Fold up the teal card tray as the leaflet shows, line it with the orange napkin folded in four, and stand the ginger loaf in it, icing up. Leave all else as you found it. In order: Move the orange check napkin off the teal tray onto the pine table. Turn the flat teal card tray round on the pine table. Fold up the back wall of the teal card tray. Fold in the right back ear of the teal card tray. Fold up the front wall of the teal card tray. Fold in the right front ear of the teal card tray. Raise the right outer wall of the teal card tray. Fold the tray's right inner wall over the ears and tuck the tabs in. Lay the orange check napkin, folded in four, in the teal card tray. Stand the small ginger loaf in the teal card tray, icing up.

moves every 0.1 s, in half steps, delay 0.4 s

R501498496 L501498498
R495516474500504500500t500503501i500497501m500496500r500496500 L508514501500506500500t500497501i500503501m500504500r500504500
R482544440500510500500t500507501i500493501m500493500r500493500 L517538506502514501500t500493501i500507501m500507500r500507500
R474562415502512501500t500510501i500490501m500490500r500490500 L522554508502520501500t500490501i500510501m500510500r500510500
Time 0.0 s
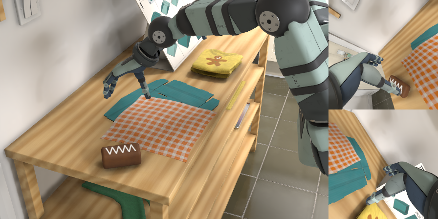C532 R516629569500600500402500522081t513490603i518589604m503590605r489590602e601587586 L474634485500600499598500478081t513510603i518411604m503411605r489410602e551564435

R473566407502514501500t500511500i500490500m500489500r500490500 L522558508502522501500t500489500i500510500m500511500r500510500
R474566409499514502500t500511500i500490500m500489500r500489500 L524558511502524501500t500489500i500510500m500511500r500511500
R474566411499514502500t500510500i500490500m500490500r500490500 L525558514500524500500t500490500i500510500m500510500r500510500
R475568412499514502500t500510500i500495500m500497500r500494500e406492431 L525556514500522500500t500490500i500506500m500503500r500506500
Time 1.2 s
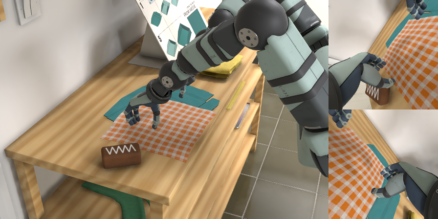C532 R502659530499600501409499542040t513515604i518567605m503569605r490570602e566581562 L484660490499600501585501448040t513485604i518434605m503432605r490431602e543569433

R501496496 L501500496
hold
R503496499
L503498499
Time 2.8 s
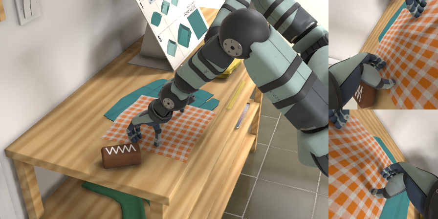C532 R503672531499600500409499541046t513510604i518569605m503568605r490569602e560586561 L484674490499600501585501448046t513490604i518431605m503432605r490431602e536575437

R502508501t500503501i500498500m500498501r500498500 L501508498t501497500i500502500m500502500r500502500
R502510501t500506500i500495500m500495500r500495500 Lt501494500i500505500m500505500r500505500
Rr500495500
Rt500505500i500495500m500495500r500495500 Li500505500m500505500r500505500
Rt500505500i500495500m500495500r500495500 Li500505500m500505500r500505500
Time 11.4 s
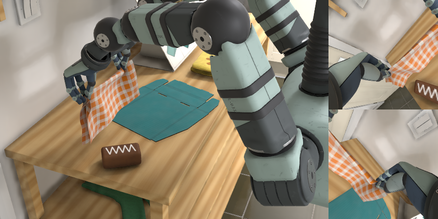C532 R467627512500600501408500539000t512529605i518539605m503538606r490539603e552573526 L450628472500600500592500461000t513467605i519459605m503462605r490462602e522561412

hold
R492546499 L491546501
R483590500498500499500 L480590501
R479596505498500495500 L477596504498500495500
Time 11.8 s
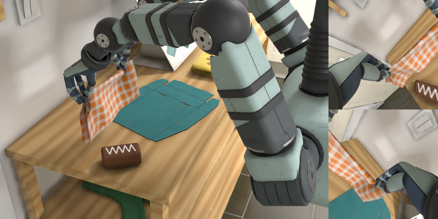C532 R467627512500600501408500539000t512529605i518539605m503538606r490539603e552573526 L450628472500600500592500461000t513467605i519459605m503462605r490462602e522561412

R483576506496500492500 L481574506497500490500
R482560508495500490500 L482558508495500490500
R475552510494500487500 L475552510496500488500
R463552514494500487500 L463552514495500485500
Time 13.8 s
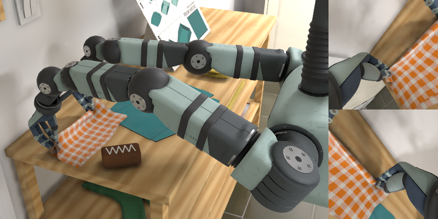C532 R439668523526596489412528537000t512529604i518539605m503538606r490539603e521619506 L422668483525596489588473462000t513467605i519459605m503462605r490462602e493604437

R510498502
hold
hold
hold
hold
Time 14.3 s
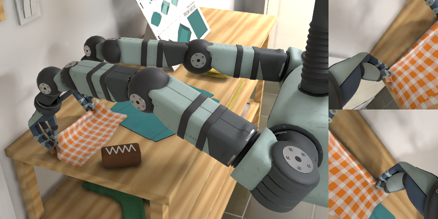C532 R439668523526596489412528537000t512529604i518539605m503538606r490539603e521618506 L422668483525596489588473462000t513467605i519459605m503462605r490462602e493604437

R501500503503500503500t505535481i497480489m501490494 L497500501501500503500t504466480i496522488m502510494r500499500
R494500504504500508500t503522490i499492496m500500498r499508501 L490500503502500505500t502480490i498510495m500499498r499493501
R489500507503500510500t501498499i500515502m500515501r499519501 L488500504504500508500t500506499i500487501m500484501r499479502
R489498507503500510500t500482500i501526501m500526500r499530501 L488498504505500510500t499522500i500476501m500474501r498470501
R489496507505500510500t500476501i497527500m500527500r500520499e500500504 L487494506505500510500t499527500i498475499m500472500r501480499
R490488505505500510500t500481501m500516499r501509498e502488507 L486486508505500510500t500520501m501483500r502492498
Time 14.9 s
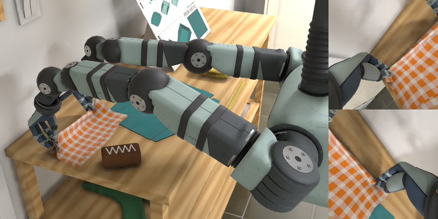C532 R438668524524597490411526538000t512529604i518539605m504538606r490539603e521618506 L421668483524597490589474462000t513467605i519458605m503462605r490462602e493605437

R491464507504500512500t500492500m500507499r501504498e505472510 L489464507506500513500t500508500r501495498
R496440505505500515500t500499500i500502500e510452508 L493440502505500515500i499498500
R511420498506500517500e522418515 L508420495507500515500
R529418498505498515500e536400529 L530420494507502515500r500499500
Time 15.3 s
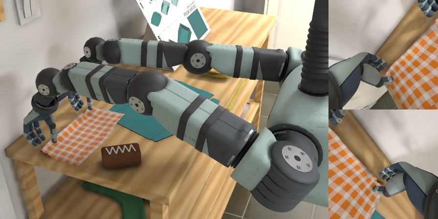C532 R434668525517598493410519538038t513514605i518565606m503565606r489566603e521619506 L417668485517598493590481461039t512486604i519435606m503435605r489435603e492606437

R550446521502484501500 L559452509504510512500
R565486550499470487500 L581492530502518505500
R567506566497462480500 L589514542501522503500
R566508568496460477500 L591518543501522503500
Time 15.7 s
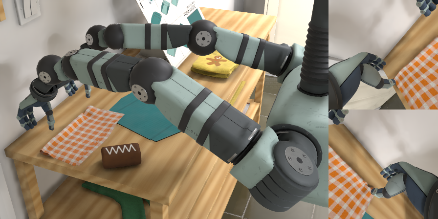C532 R433655526506600497408507539046t513510605i518569606m503568605r489569602e524606509 L416655485507600498592493460047t512491605i517431605m504431606r489431602e495598435

R568502564496460477500 L592516539501522503500
R564500556497464480500 L593514537502524501500
R542500535498478489500 L593514537502524501500
L585514534501522503500
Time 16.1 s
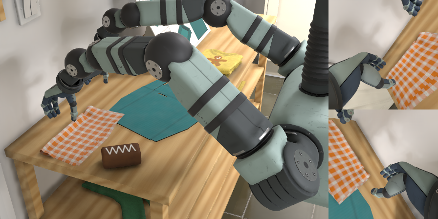C532 R446651536516599499403516517046t513510605i518569606m503568605r489569602e533592521 L433653491502600499586498449047t512491605i517431605m504431606r489431602e502583431

R503500499 L552508520502514501500
L519502505
hold
hold
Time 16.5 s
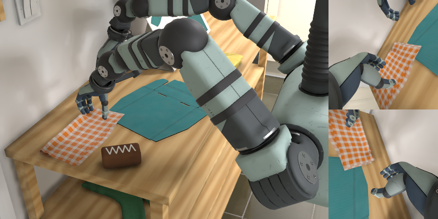C532 R457651547527596501404527496046t513510605i518569606m503568605r489569602e538591529 L452657499500600500576500435047t512491605i517431605m504431606r489431602e508577430

L501498498
hold
R501498496 L499498497
R500498496
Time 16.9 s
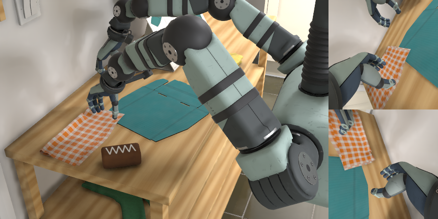C532 R457651547527596501404527496046t513510605i518569606m503568605r489569602e538591529 L457658501500600500573500432047t512491605i517431605m504431606r489431602e510575431

R500498496 L499498497
hold
hold
hold
B495496500
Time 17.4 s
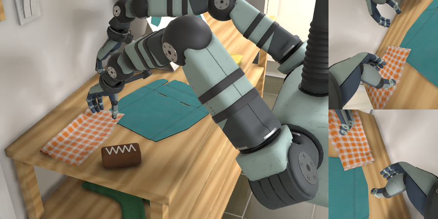C532 R457651546527596501404527497046t513510605i518569606m503568605r489569602e538591529 L456658501500600500573500432047t512491605i517431605m504431606r489431602e510576431

B485488500
R506496500500500500500 L506496500499500502500 B473479500
B463472499
B457467499
B453464499
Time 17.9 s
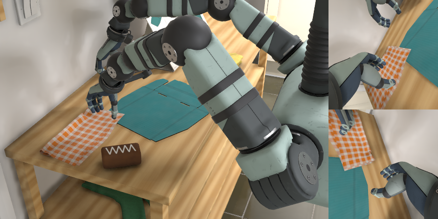C532 R457651546527596501404527497046t513510605i518569606m503568605r489569602e538591529 L456658501500600500573500432047t512491605i517431605m504431606r489431602e511576431

L498502499 B453464499
R499502497 B456466499
B462471500
B470477500
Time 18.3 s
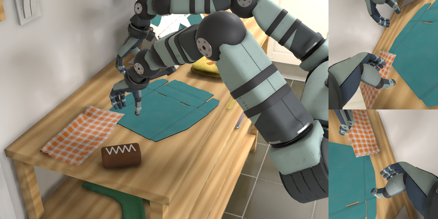C532 R476650551527596501404527497046t513510605i518569606m503568605r489569602e556591534 L475657506500600500573500432047t512491605i517431605m504431606r489431602e529575436

B480485500
hold
hold
hold
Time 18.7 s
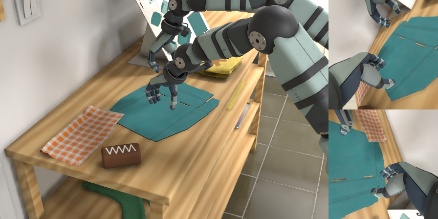C532 R497651557527596501404527497046t513510605i518569606m503568605r489569602e579591539 L496657512499600500573500431047t512491605i517431605m504431606r489431602e552576442

hold
hold
hold
hold
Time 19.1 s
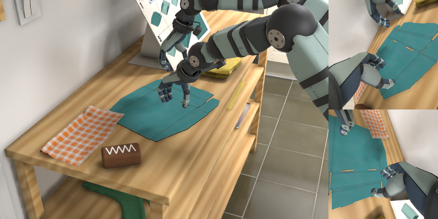C532 R505651559527596501404527497046t513510605i518569606m503568605r489569602e585592541 L504658514500600500573500431047t512491605i517431605m504431606r489431602e558576444

hold
Rt500493500i500508500m500507500r500507500
Rt500490500i499506501m500515501r500513500
Ri501515498m500515500r500515499
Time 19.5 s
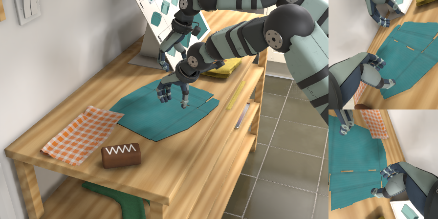C532 R505651559527596501404527497046t513510605i518569606m503568605r489569602e585591541 L504657514500600500573500432047t512491605i517431605m504431606r489431602e558576444

Ri502515497m501515499r499515498
R503498499i502515496m501515497r498515496
Ri502515495m500515497r498515495
Ri502514494m500515495r498514494
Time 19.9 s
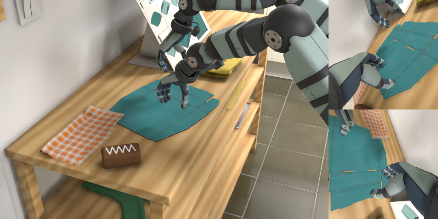C532 R505651559527596501404527497057t513505605i518575606m503575606r489575602e585591541 L504658514500600500573500432047t512491605i517431605m504431606r489431602e558576444

Ri501513493m500515494r499514493
Ri501510494m500515493r499513492
Ri501510493m500512494r499510493
Ri501509493m500509495r499507495
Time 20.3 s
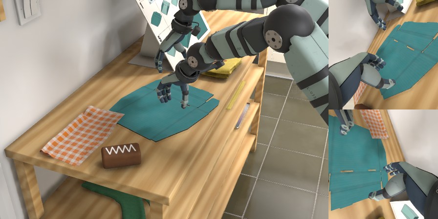C532 R505651559527596501404527497078t513500605i519590603m504593604r488592599e585591541 L504658514500600500573500432047t512491605i517431605m504431606r489431602e558576444

Ri501507494m500507496r500505497
Ri501506494m500506497r500503498
Ri501506494m500505497r500503498 Lt513495501i501491500m500496500r500499500
Ri500506494m500505497r500503498 Lt536475494i502476496m500485501r500490501
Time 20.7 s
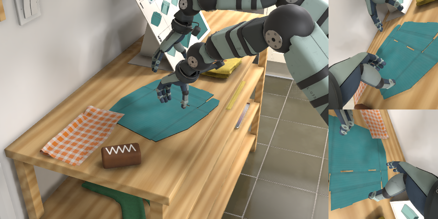C532 R505651559527596501404527497081t513500605i521608594m504614596r486611589e585591541 L504658514500600500573500432047t512491605i517431605m504431606r489431602e558576444

Rt502499500m500505496 Lt545455481i504458484m500464497r498473497
Rt502497500i500502498m500505496r500503498 Lt531442467i504460479m500453487r497458486
Rt501496500i500502498m500503497r499503497 Lt503445462i503478485m500461483r497463483
Rt498497499 Lt488463474i501491492m500480487r498479487
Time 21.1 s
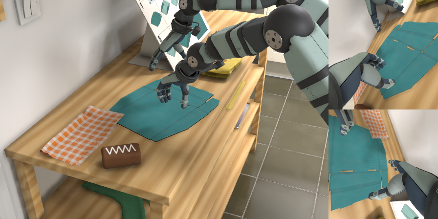C532 R505651559527596501404527497081t513500605i522617586m504622591r486616586e585591541 L504658514500600500573500432047t515490605i517429605m504431606r489431602e558576444

Lt485482488i500496496m500491492r499491493
Rt498500500i500501498 Lt492494497i500496495m500494494r499494494
R503500497t499499500 L503504499t495498500
R501510498 L501532498i500500499
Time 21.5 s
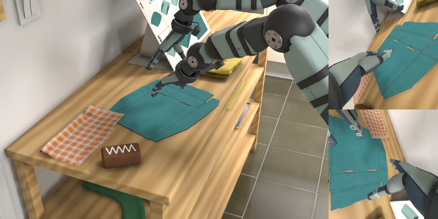C532 R505651559527596501404527497081t515497605i522621582m504629586r486621583e585591541 L504658514500600500573500432036t562432575i522385587m503382596r487390592e558576444

R500522500t500499500i501502497 L501562498i500501500
R497530501t500501500 L498578499t500499499i500501500
R498532499 L498576499i501497496
R498528499i500503496 L500558500
